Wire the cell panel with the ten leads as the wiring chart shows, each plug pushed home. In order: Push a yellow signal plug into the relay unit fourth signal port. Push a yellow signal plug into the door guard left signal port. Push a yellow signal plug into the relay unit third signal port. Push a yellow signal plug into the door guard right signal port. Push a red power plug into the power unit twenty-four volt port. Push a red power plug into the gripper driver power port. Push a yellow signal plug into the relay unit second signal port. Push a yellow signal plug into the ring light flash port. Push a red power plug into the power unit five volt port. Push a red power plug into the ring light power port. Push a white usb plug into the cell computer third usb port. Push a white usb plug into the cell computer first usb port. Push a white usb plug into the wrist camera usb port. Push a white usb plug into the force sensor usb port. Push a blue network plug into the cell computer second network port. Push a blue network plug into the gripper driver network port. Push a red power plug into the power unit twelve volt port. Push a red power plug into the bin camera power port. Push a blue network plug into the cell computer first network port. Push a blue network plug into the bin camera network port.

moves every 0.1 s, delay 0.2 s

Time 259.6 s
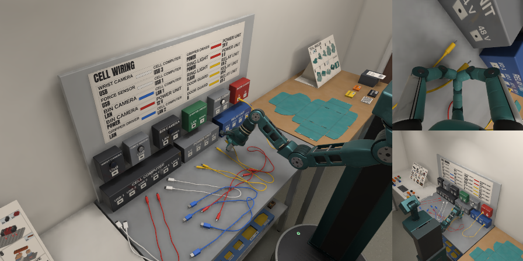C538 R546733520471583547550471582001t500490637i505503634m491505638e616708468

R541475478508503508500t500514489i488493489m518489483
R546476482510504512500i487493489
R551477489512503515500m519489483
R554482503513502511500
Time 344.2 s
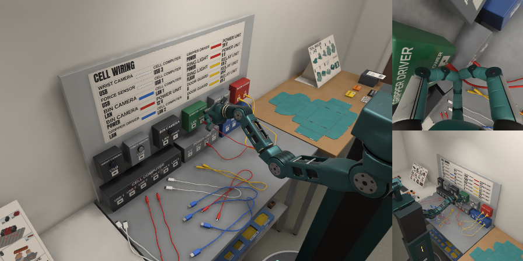C538 R515704522459582539560557444001t500495633i509505637m491505637e584690439

R496500504502500502500
R495500504502500502500
R495500504502500503500
R494499505503500503500
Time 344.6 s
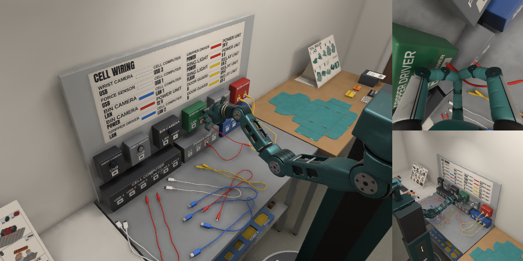C538 R514704523458582540560558444001t500495633i509505637m491505637e584689439

R494500506503500502500
R494500505502500502500
R495500504502500502500
hold
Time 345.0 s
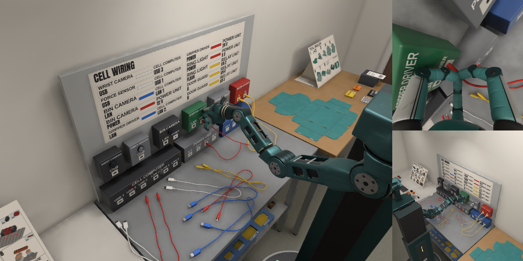C538 R513704524456579542558561446001t500495633i509505637m491505637e584689439

hold
hold
hold
R497500501
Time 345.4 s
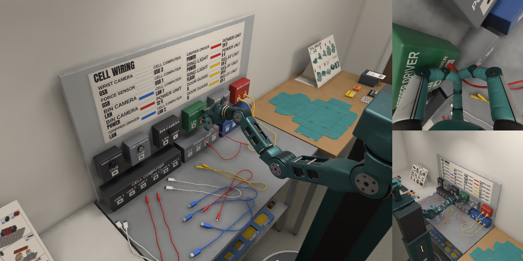C538 R513704524455578543557563447001t500495633i509505637m491505637e584690438

R499500498t500505497i486492488m514492488
R500500497t500495501i497499495m503499495
R502500495t500486504i507504499m493504499
R504496494t500485504i509505499m491505499
R506491493t500490502i510506501m491505501
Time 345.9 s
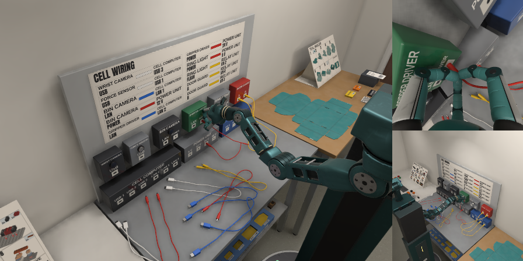C538 R513704524454578543557563447001t500494633i509505637m491505637e585691438

R509490491i505503501m496503501
R513489488i501501500
R519488481
R525488474
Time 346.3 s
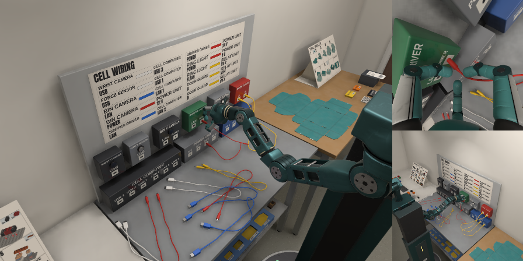C538 R516701521454578544557563447024t500480637i518510637m483510636e586694436

R530493470
R531498468
R528502471
R524503476
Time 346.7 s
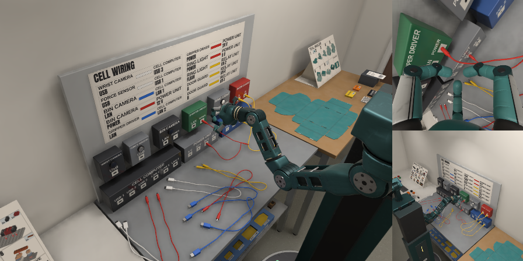C538 R526696511454577544557564448024t500480637i518510636m483510637e591702431

R517502483
R510501490
R504501495
hold
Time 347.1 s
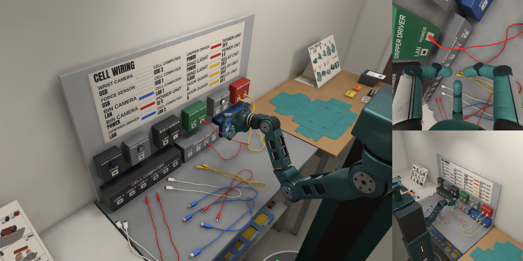C538 R537697500454577544557564448024t500480637i518510636m483510637e598710425

R500500500
hold
R500500500
R500505500e500505501
R500513500e500513501
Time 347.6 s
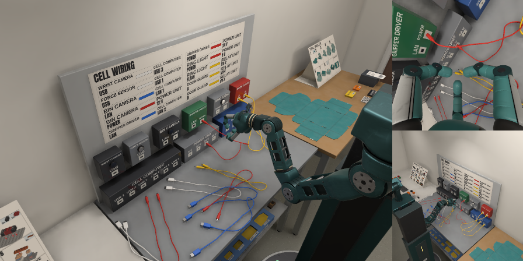C538 R538697499454578543557563447024t500480637i518510636m483510637e598710424

R500520500e500520500
R500523500e500522499
R500522500e500521500
R500516500e499517502
